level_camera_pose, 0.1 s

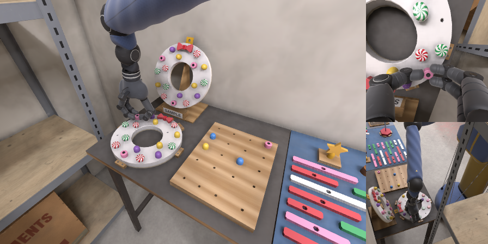R -188 431 570, -5 100 3, -94 -6 35, 11, tips 0 -18 158, 15 15 160, -15 17 160. Base. Camera 1263, 0 62 78, 100 1 0
R453608393495600503406494535011t500500500i500500500m500500500 B500500500

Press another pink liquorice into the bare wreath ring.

R453608393495600503406494535000t500505498i500496498m500493496
